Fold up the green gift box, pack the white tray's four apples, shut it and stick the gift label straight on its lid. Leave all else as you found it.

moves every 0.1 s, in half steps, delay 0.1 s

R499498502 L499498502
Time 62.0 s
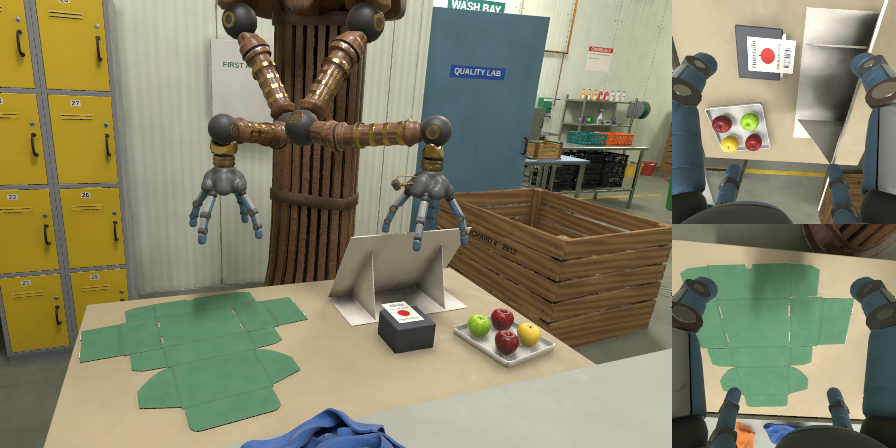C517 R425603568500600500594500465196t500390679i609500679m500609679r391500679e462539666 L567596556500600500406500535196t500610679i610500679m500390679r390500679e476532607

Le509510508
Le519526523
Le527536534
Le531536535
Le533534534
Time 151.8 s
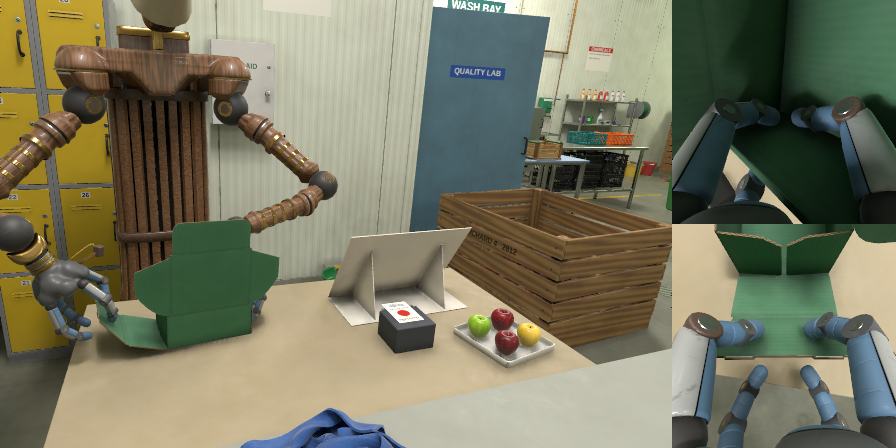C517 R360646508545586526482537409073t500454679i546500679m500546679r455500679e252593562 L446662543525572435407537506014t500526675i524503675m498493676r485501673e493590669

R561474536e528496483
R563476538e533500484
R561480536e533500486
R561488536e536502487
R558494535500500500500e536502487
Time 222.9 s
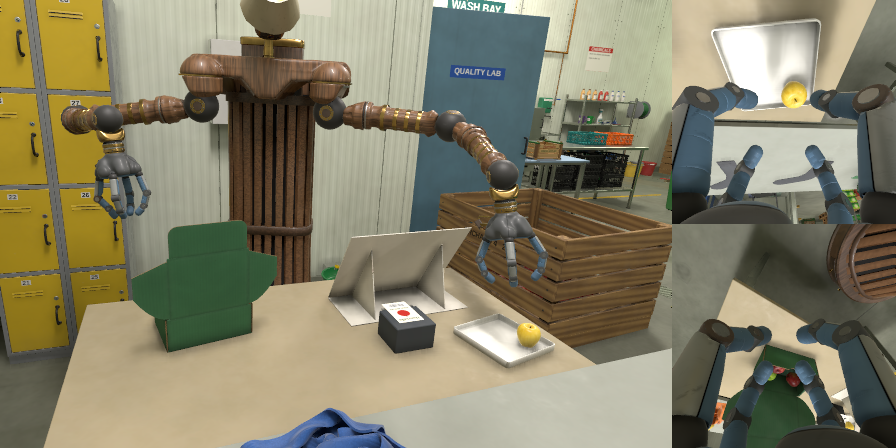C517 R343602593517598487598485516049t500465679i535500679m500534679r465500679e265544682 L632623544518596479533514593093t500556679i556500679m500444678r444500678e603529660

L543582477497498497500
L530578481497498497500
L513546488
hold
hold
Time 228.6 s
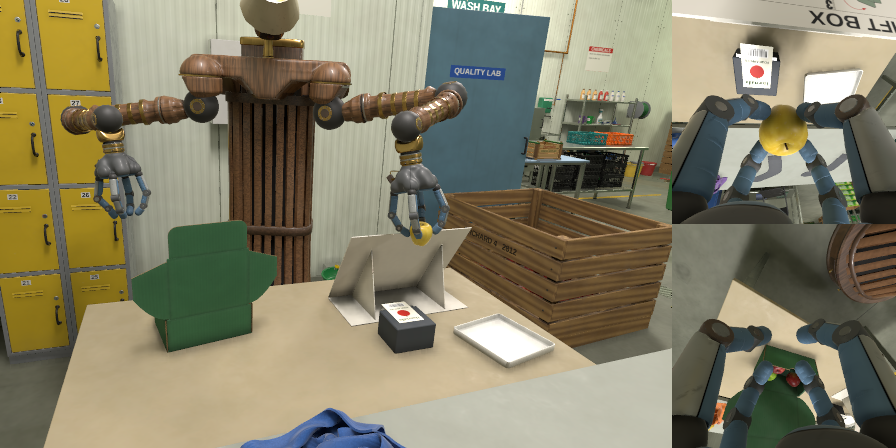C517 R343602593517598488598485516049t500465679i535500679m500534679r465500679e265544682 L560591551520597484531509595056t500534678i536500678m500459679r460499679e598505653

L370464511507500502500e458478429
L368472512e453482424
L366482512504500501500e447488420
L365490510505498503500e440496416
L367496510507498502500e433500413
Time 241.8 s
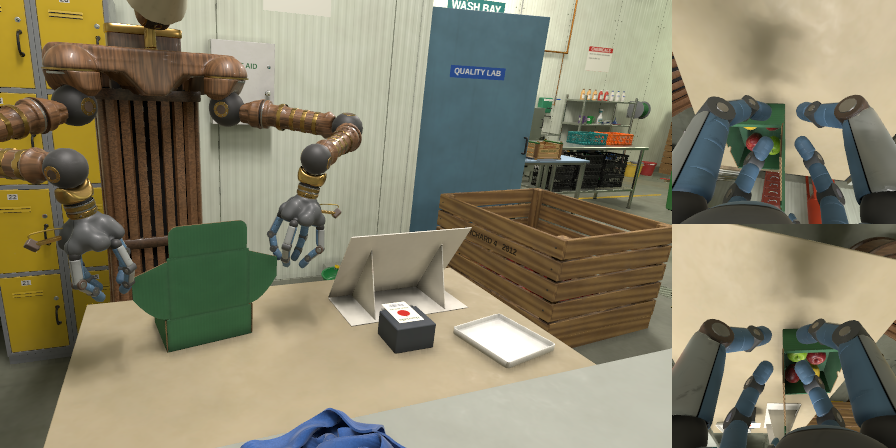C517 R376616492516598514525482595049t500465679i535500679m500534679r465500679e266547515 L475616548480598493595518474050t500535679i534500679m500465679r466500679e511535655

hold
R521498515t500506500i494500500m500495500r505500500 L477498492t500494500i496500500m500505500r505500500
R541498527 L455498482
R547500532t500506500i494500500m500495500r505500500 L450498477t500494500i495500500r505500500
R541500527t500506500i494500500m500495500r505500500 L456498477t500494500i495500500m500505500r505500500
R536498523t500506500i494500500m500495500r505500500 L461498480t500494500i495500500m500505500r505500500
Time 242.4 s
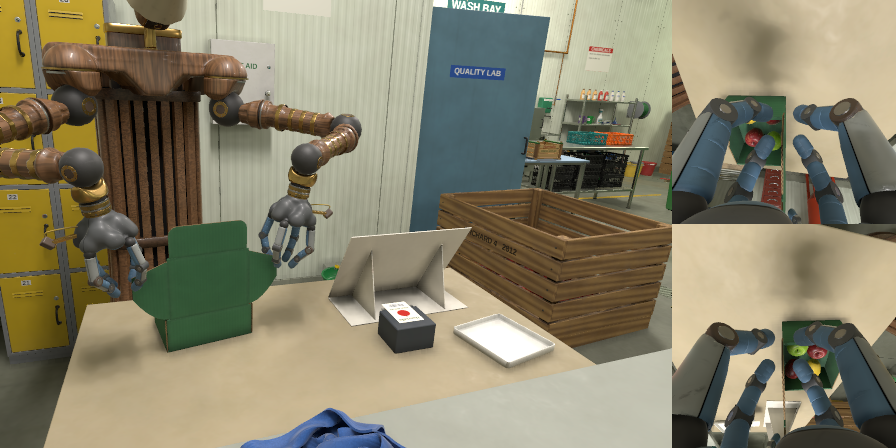C517 R385617497516598514525482595038t500472679i529500679m500530679r470500679e273548513 L467616544480598494595518474039t500528679i531500679m500470679r471500679e509536648

R526496517t500506500i494500500m500495500r505500500 L469498486t500494500i495500500m500505500r505500500e492496471
R514498513t500506500i494500500m500495500r506500500e520496496 L481498493t500494500i495500500m500505500r505500500e496496478
R506498507t500506500i494500500m500495500r506500500 L491498498t500494500i495500500m500505500r505500500e495506489
Rt500506500i494500500m500494500r506500500 Lt500494500i495500500m500505500r505500500e495508491
Rt500506499i493500499m500494499r506500499 Lt500494500i495500500m500505500r506500500
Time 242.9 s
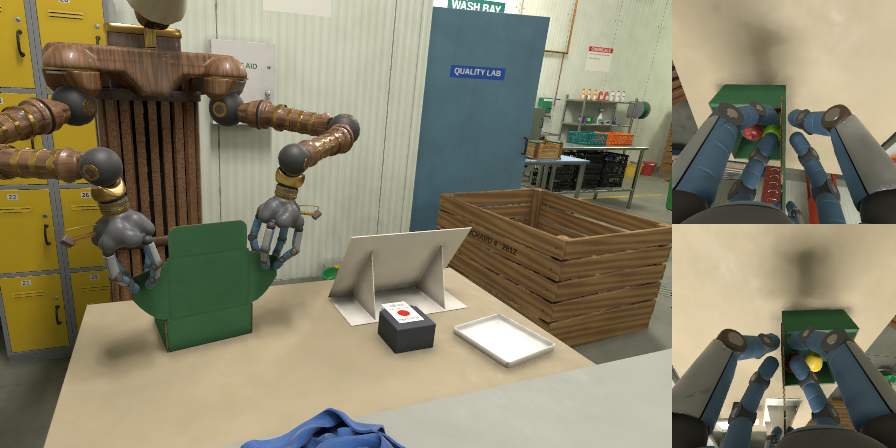C517 R390616500516598514525483595024t500480679i522500680m500523679r477500679e277547512 L461616541480598494595518474024t500520679i524500679m500476679r477500679e508536644

Rt500506499i493500499m500494499r506500499 Lt500494500i495500500m500505500r506500500
R499498502500502500500t500506500i493500500m500494500r506500500 L499498502500498500500t500494500i495500500m500506500r506500500
R496500507500512500500t500503500i494500500 L496500507500488500500t500494500i494500500m500506500r506500500
R494500514500524500500t500499499i500500499m500495500r505500500 L491500513499476498500t500494499i494500499m500506499r506500499
R490500524501536502500m500499500r506500500 L485500519501464498500t500499499i494500499m500501499r507500499
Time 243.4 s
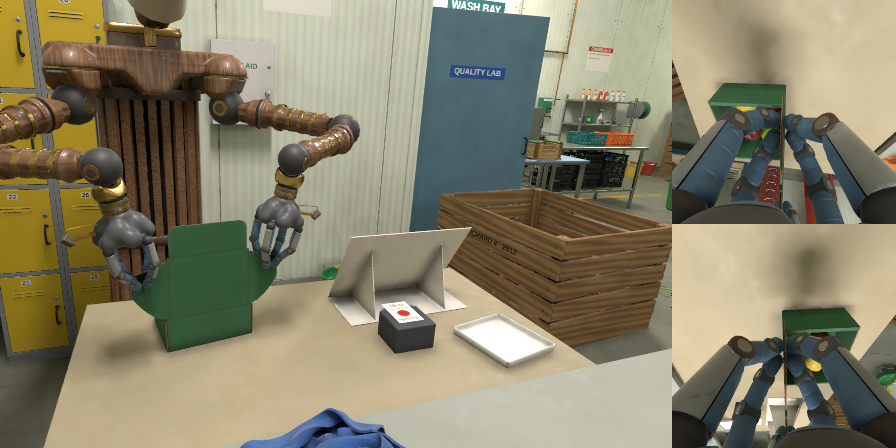C517 R390616500516598513529483594009t500487680i514500680m500516679r485500679e276547513 L461616541480598493596518477009t500511680i517500679m500483680r485500680e508536645

R489500528501546502500t500499499m499500499r506500499 L481500522501454498500i499501499r507500499e506492515
R492500529499552502500t500506497i491500496m499493496r505500496 L477498521499446498500r507500499e506488513
R495498533499556502500t500515493i480500490m497482490r514500490 L473498521501444498500t500492496i493500496m498508496r507500495
R500496535499558502500t500522488i471500483m496473483r523500484e502504501 L470498517502442499500t500483491i482500490m497518490r517500488
R504496536499558502500t500523486i471500481m496472481r524501483e510504499 L467498514502442499500t500476486i473500483m497527484r526500480
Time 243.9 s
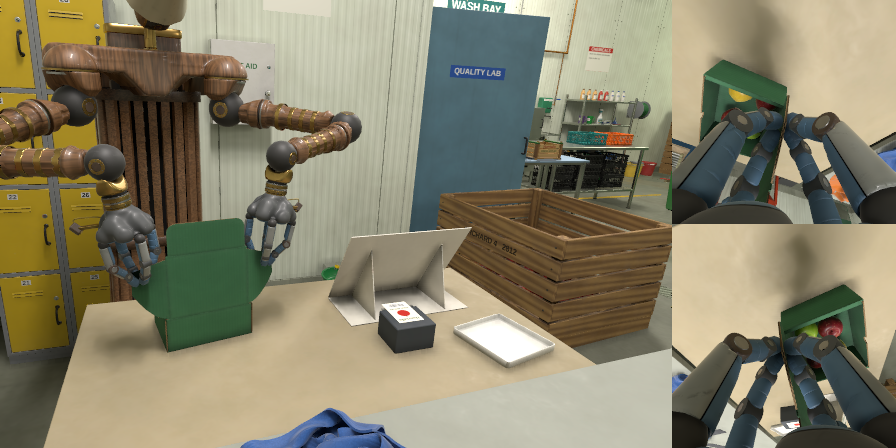C517 R388617507519598504567484572008t500485679i512500678m503513678r490500678e271550514 L456616546488598486596515522010t500513680i515500679m503484679r490500680e510534650

R508496535499558502500e518506497 L465496510502442499500t500476485i472501481m497527482r529500479
R512498534500558500500i473499481m498473482e526510497 L465496508501442498500i473502482m498526483
R516498533500558500500 L464496504501442498500t500478486r528501480
R518498532499558502500 L462496499501442498500i474503483m498525484
R521498529499558502500 L463498494499442498500
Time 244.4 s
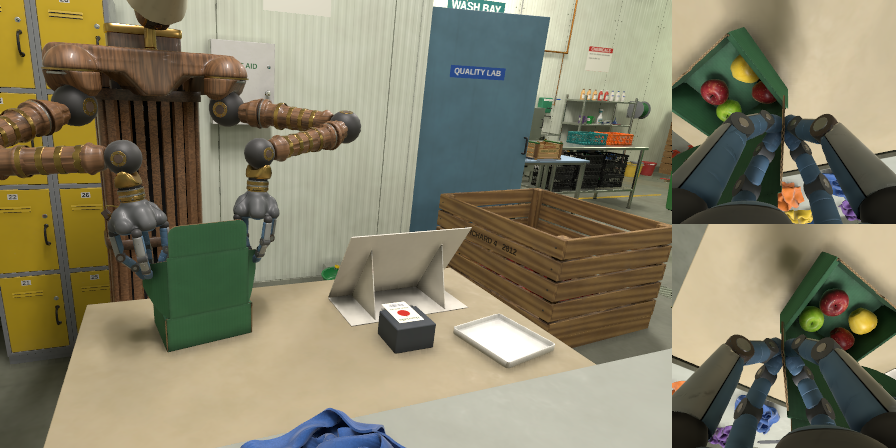C517 R390616515516598493596486525005t500487679i510500678m501512678r490499678e275552514 L448616549499599483570513571004t500510679i512498677m501487678r490500679e509533645

R524498524499558502500 L464498492499442498500
R525498522499556502500e557510496 L468498489502444499500i474504482r529500479e478508446
R527500519499552502500e557508496 L471498486502448499500
R525498514498546501500i473497481m499474483r524502483e554510499 L475498486501454498500
R522498512498540501500e548512501 L478498488499460498500i474505483m499524485
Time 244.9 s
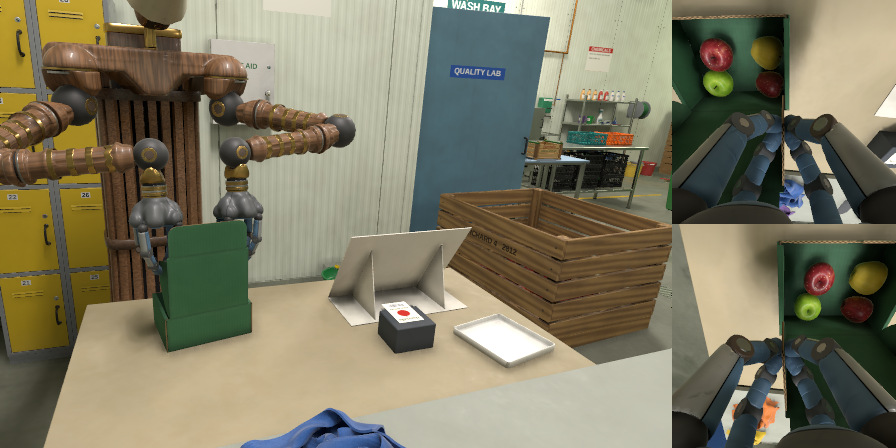C517 R396616521507599486595489471005t500487679i510501678m501512678r490499678e289555513 L440616546509599487523511597003t500510679i511498678m501487678r490500679e503536633

R517498508498530501500e538508501 L482498489499472498500
R510498505500518500500e523504501 L490498493500484500500i474506483
L493498498500492500500
hold
Ri472496480r524504483 Li474507482
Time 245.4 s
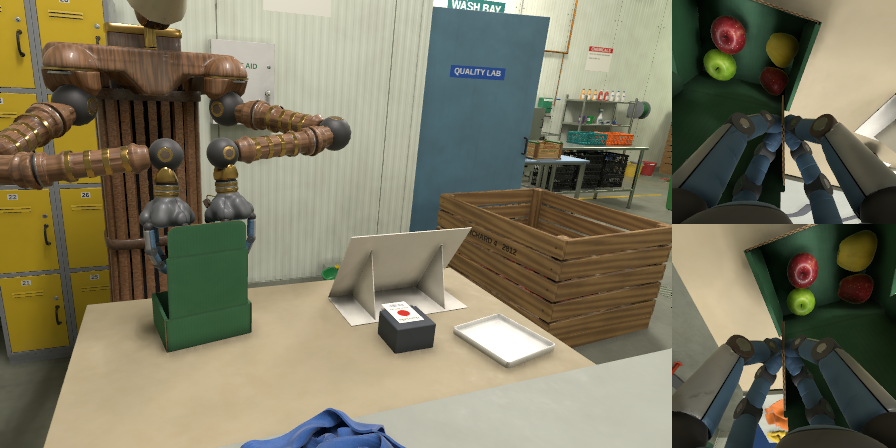C517 R400616522503599484585489449005t500487679i510501678m500511678r489499678e296557513 L437616544513599489498511599003t500510679i511499678m501487678r490500679e500537626

hold
Rt500516490i479497486m500481488r519503488 L498498501500504500500t500483489i480504487m499518489r523500484
R496496501500492500500t500506497i492499496m500493496r507501496 L501496504500510500500t500494497i493502496m500506497r508500495
R491496498500484500500t500499500i501500500m500501500r499500500 L504494507500516500500t500501500i501500500m500499500r499500500
R489496499500480500500t500499500i501500500m500501500r499500500 L507494508500520500500t500501500i501500500m500499500r499500500
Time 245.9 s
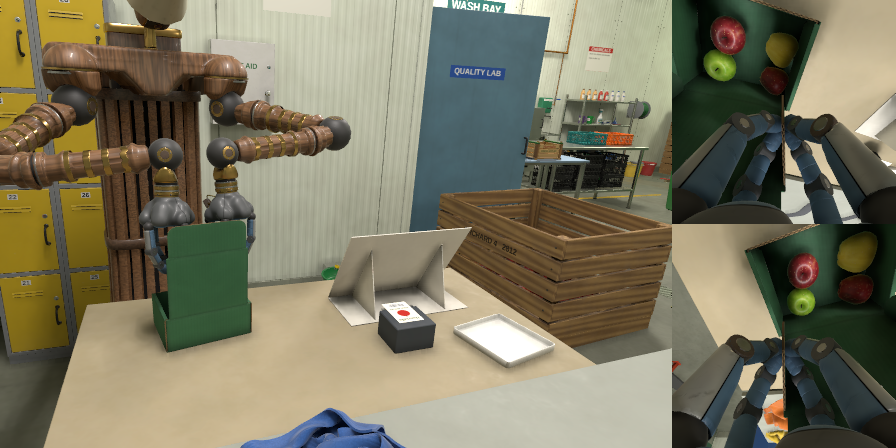C517 R399616522504599484587489451006t500487679i511501678m500512678r489499678e295557513 L437616544513599489501511599004t500511680i512499678m501487678r489500679e500537626

R487496500500478500500t500499499i502500499m500501499r498500499 L507496510499522502500t500501499i501500499m500499499r499500499
R487496498499478498500t500498499i502500499m500501499r498501499 L507496510499524502500t500501499i502500499m500498499r498499499
R486492496499478498500t500495499i507499499m500505499r494501499 L509492510500524500500t500506499i506501500m500495500r495499499
R487484498502478499500t500488499i512499500m500511500r487502500 L507484510500522500500t500513499i513501500m499489500r488499499
R485474498502478499500t500482500i517499501m500516501r480502501 L507474510500522500500t500518499i517501501m499484501r481499499
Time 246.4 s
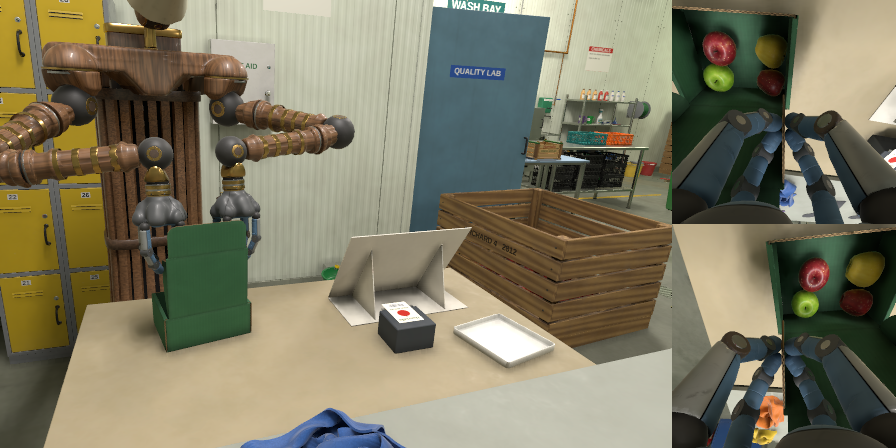C517 R396615521508599485595488470013t500482679i514501678m500515678r485498678e289555513 L440615546509599486522511597012t500515680i515498678m501484678r485500679e503536632

R484458501500478500500t500481499i515500501m500515501 L508456514500522500500t500522498i519501501m499481501r476499499e509474518
R482442501500478500500t500486499i510500501r491500501 L507442517499522502500t500524496i519501501m500480501r480500501e511466524
R480432502499476498500t500495500r498500501 L509434518499524502500t500520498i518501501m500481501r484500502e512462528
R480428495503476497500t500504501 L518432518501524504500t500508501i511500500m500488500
R485420471517490487500t500507501 L553438510512514519500t500499503i505500500m500495500
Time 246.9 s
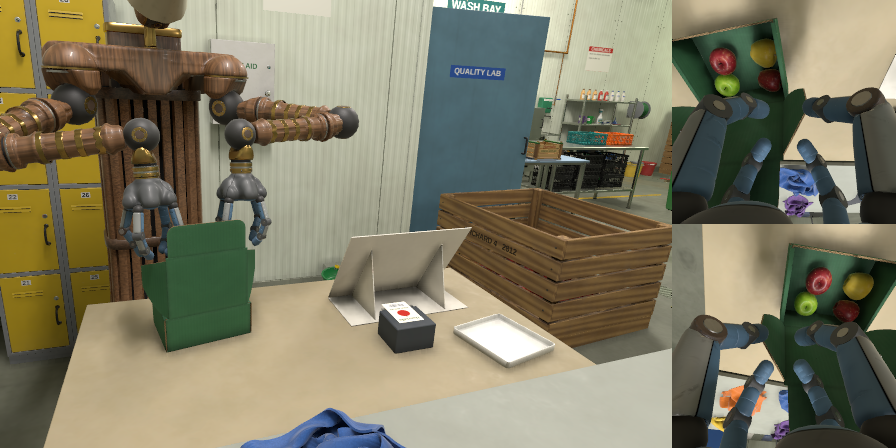C517 R392602521512598487599487492053t500460678i532500679m500532679r467500679e282547512 L442602550505599484543513589069t500547676i541500679m500459679r459500678e507528640

R495412447529504477500e452502508 L585446498521506537500
R505414440536510473500e465512508 L590458486526502545500t500497501m500501500
R516420447537510470500t500501500e481522508 L579468479526500547500
R535440469535510471500 L556480469524500545500
R554464492533512471500 L534492461523502541500
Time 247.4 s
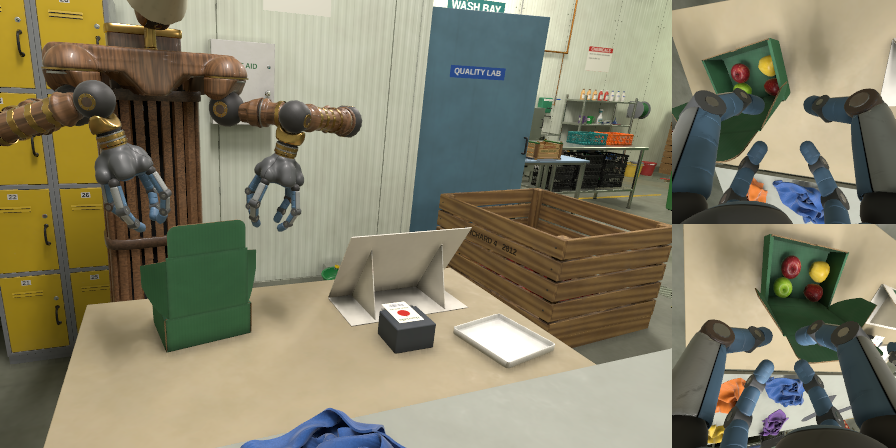C517 R393579510532594512594470487046t500467679i533500679m500533679r467500679e272547513 L460588549472596502546512588073t500546679i546500679m500454679r454500679e510530648

R565484510528510475500 L520504455522502539500
R566498520523508479500 L511510451521500536500e457528404
R564504525522506481500e535542506 L505512455520500534500e451524404
R556502521518506484500 L503510460517500528500
R549502519516506485500 L502510464516500525500
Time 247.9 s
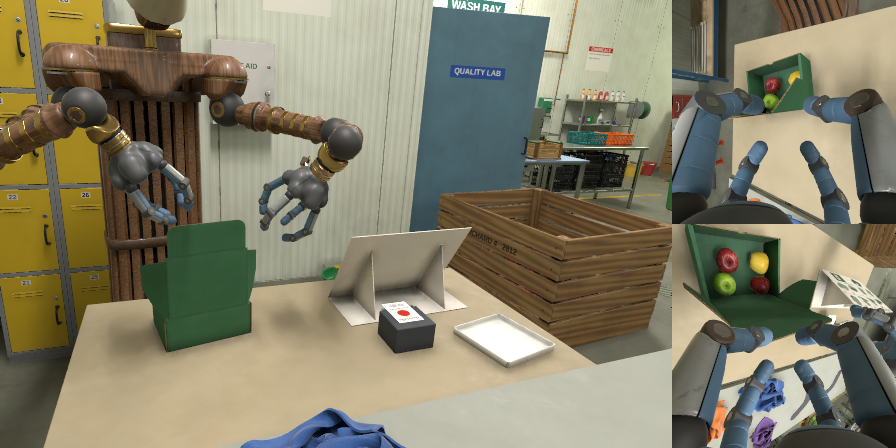C517 R411575512552579531585456470046t500467679i533500679m500533679r467500679e280559515 L466588537438576520543511590072t500546679i546500679m500454679r454500679e501539627

R544502521514506485500 L499510467515502523500
R527502513508504491500 L496506480508500514500
hold
R499498504 L499498504500500500500
hold
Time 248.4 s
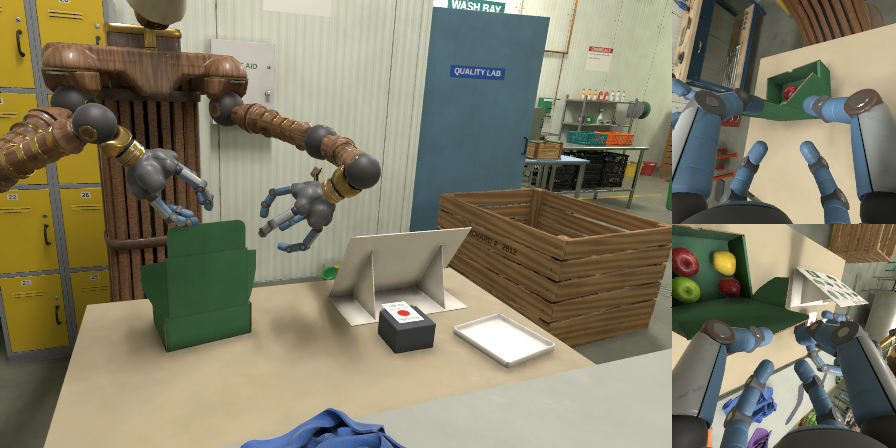C517 R420575515560571537580452462046t500467679i533500679m500533679r467500679e286566516 L466590529426562527541509591072t500546679i546500679m500454679r454500679e490543612

L497500503
R501502502t500502500i498500500m500498500r503500500
R510520520499500498500t500505500i495500500m500496500r505500500 L499500502
R522540539497498497500m500496500r505500500
R531546541495498497500t500505500i495500500m500495500r506500500e517526510
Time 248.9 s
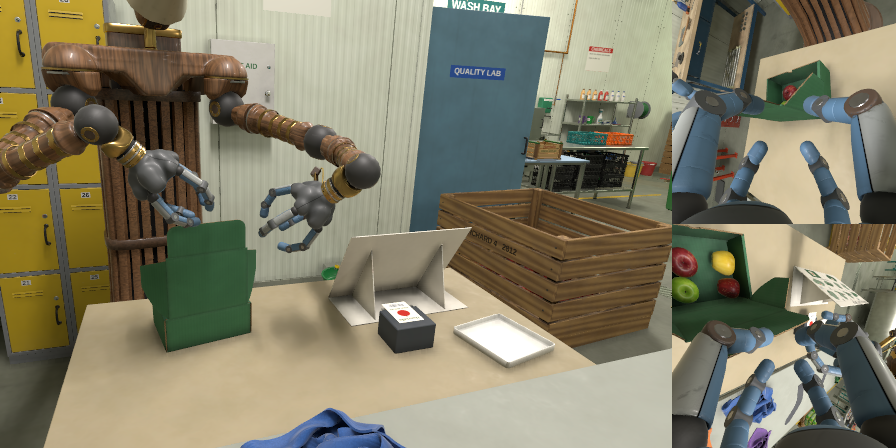C517 R421577517560571537579452462043t500469679i531500679m500531679r469500679e286568517 L466590529426562528542509591072t500546679i546500679m500454679r454500679e490543612

R534542532t500505500i495500500m500495500r506500500e523518506
R531536522t500505500i495500500m500495500r506500500e524516505
R523526516t500505500i495500500m500495500r506500500
R513514509t500505500i495500500m500495500r506500500
R504506505t500505500i495500500m500495500r506500499
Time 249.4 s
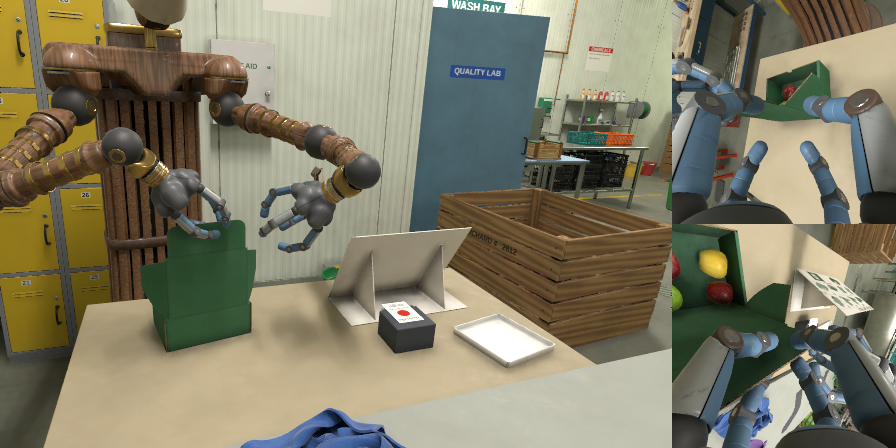C517 R430588525561571536579450464028t500477679i524500679m500525679r478500679e291573519 L466590530426562528542509591072t500546679i546500679m500454679r454500679e490543612

Rt500505500i495500500m500495500r506500499
Rt500505500i494500500m500495500r506500500
Rt500505500i494500500m500495500r505500500
Rt500505500i494500500m500494500r506500500
R496500507492502494500t500505500i494500500m500494500r502500500
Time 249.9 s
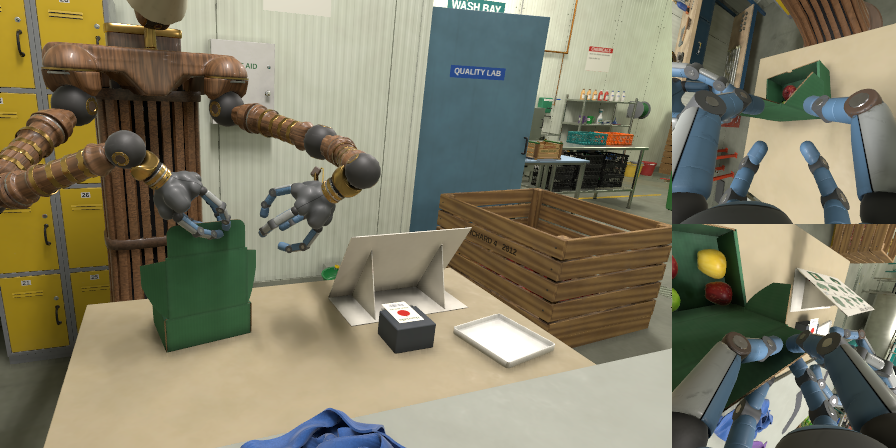C517 R431589525561571536579450464014t500485679i517500679m500518679r485500680e291574519 L466590530426562528542509591072t500546679i546500679m500454679r454500679e490543612

R492502515480502489500t500500499i496500499m500494499r501500499
R486504523470500482500t500504497i493500496m500494496r508499496
R483508528460498478500t500512492i482500488m500481488r520499488
R482512530455500474500t500521487i472500480m501471479r531499479e446546535
R482516530452500470500t500522486i470500478m501466475r533498476
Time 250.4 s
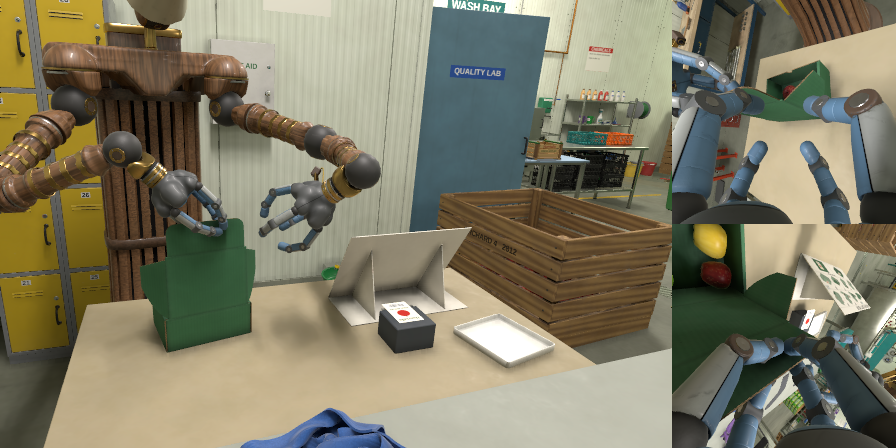C517 R429590529570569520571434477007t500488678i511500678m499514679r488501679e283580524 L466590530426562528542509591072t500546679i546500679m500454679r454500679e490543612

R482520530450500471500m502467476
R483526528448500471500i472498480m503466475
R485532525448500471500i473498480m504467476
R488536522450500471500e450582598
R489538518450500471500e451572602
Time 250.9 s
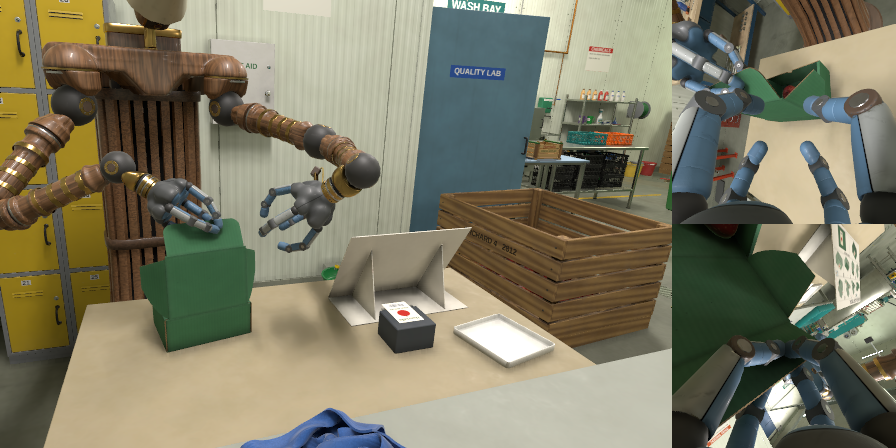C517 R425594536587548491549414514004t500490677i509502677m498514679r489503678e267600542 L466589530426562528542509590072t500546679i546500679m500454679r454500679e490543612

R490540515448500471500e453562603
R493542512448502473500t499519488m503466475r532496477e458552600
R495542510450502473500e469544594
R495544506450500471500e480540589
R499544502448500471500
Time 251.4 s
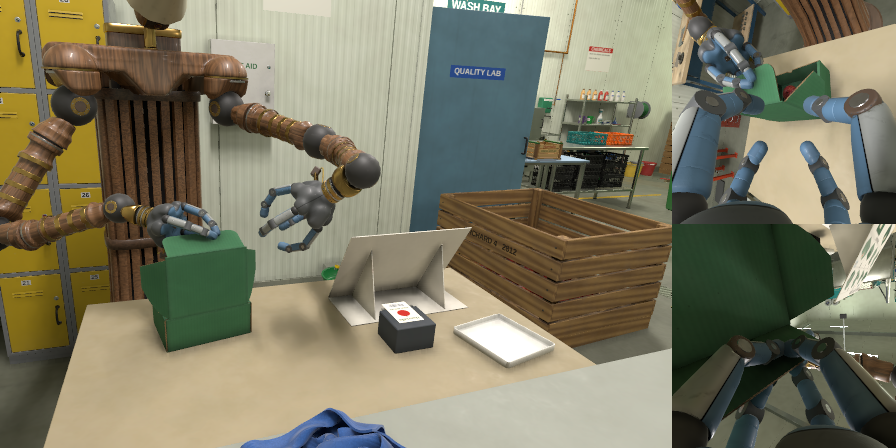C517 R423602539596513475525421556004t500490677i510501677m499513678r489502678e255617571 L466589530426562528542509591072t500546679i546500679m500454679r454500679e490543611

R500544500450500473500
R501542498453500474500
R505538494458500477500
R504534493463500482500t499519487i473501480m503467475r532495477
R505526494473500485500
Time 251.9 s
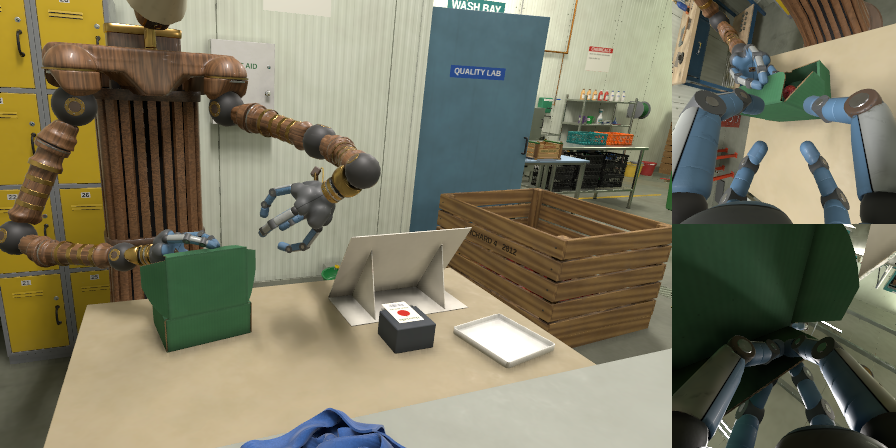C517 R423610539594476478508450586004t500490678i510500677m499513678r489502678e259627591 L466590530426562528541509591072t500546679i546500679m500454679r454500679e489543611

R503518495483500490500
R498504501503500503500
R495490506523500514500
R495478510538500522500t499520487r532494477
R495468510548500528500
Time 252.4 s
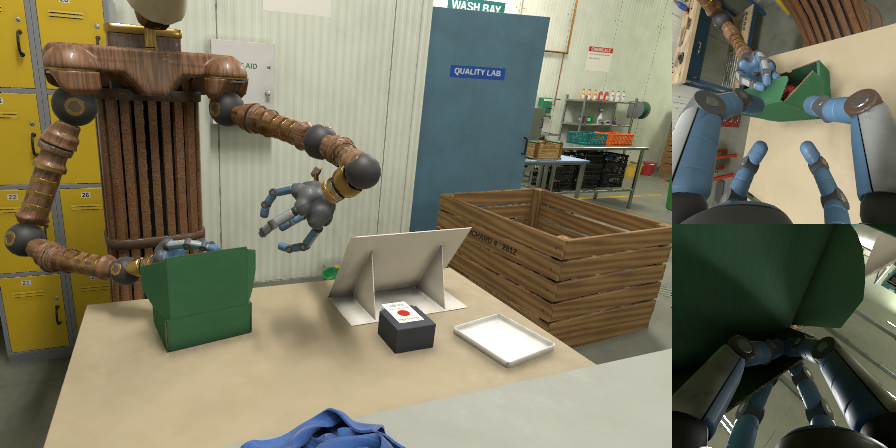C517 R423612538594471479506455589003t500490678i510500677m500512678r489502678e261628592 L466590530426562528542509591072t500546679i546500679m500454679r454500679e490543611

R494464508551500531500t499520487
R497464503550500529500t499520487
R499472502540500524500t499520487
R499480502528500517500t499520487i472502481
R498488501515500508500t499520487r531493477
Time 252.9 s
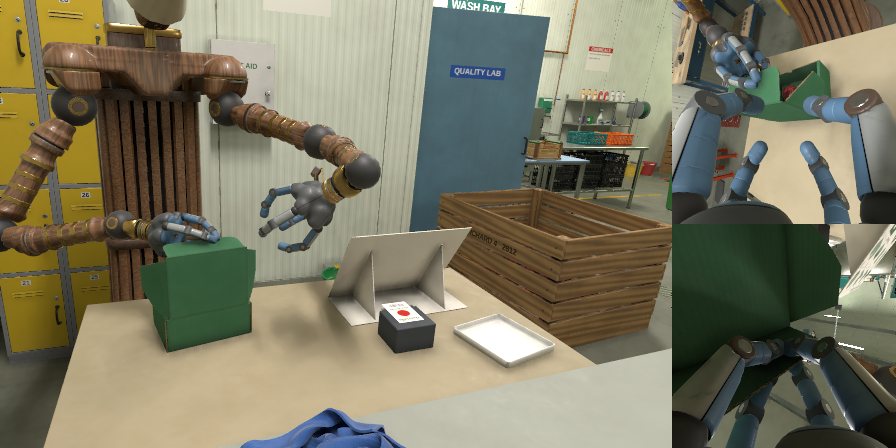C517 R423604539596507474522424562003t500489678i510500678m500512678r490502678e254619574 L466590530426562528542509591072t500546679i546500679m500454679r454500679e490543611

Rt499520487
Rt499520486i472503480m503467475
Rt499520486
R500500500501500502500t499516489i477503484m503473481r526496482
R500496500505500503500t500506497i491501495m501489494r510497494
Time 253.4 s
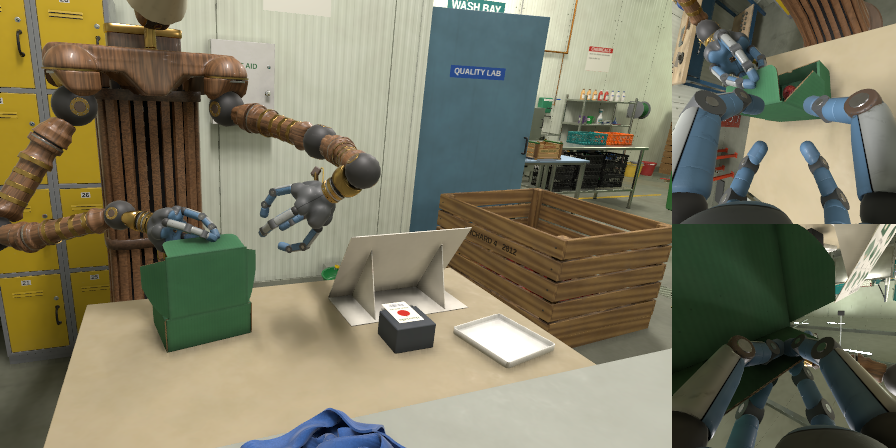C517 R423603539596512475525421557003t500489678i510500678m500512678r490502678e254617571 L466590530426562527541509591072t500546679i546500679m500454679r454500679e490543611

R500490500510500505500t500499500i501500500m500501500r499500500
R500484500515500510500t500499500i501500500m500501500r499500500
R500482500520500513500t500499500i502500500m500501500r499500500e517480458
R499480498523500514500t500498499i502500499m501501499r499499499e519478453
R493478498527500515500t500495499i505500499m501504499r495499499e516470447
